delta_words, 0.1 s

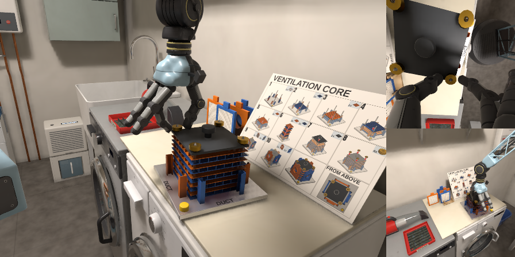R -34 228 633, -1 100 1, -85 0 -52, 34, tips 0 -30 176, 30 125 157, 0 28 178, -30 123 159. Base. Camera 402, 1 36 93, 100 -3 0

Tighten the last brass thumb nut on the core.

R down 2 tipaway 0 close 1t500500500i500500500m500500500r500503498 B500500500
